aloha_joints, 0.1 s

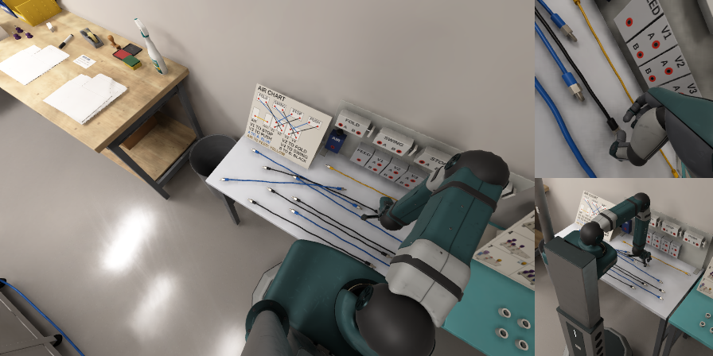R joints 9 78 106 -44 -22, 519 -75 867, 3 -24 -97, 99 14 0, 9, tips 17 29 106, 18 64 107, 6 43 73. Torso joints 915. Base. Camera -6 205 1846, 38 22 -90, 50 -86 0
[0.165, 1.370, 1.858, -0.767, -0.391, 0.10, 0.017, 0.029, 0.106, 0.018, 0.064, 0.107, 0.006, 0.043, 0.073, 0.915, 0.000, 0.000, 0.000]

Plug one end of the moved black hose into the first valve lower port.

[0.147, 1.417, 1.817, -0.773, -0.387, 0.11, 0.017, 0.028, 0.107, 0.018, 0.065, 0.108, 0.006, 0.043, 0.074, 0.915, 0.000, 0.000, 0.000]
